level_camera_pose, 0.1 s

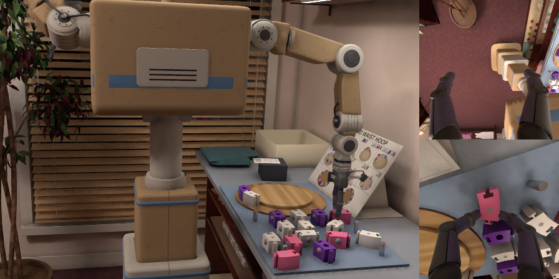R 451 579 1440, -1 100 0, -13 0 -99, 28, tips 0 -22 145, 0 23 146. L -455 101 1562, 0 100 0, 98 0 21, 126, tips 0 75 146, 0 -74 147. Base. Camera 1390, 1 23 97, 100 -4 0
R613645610499600500487500401028t500500500i500500500 L386525641500600500598500521126t500500500i500500500 B500500500

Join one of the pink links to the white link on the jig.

R613642610499600500487500401013t500533483i500455473
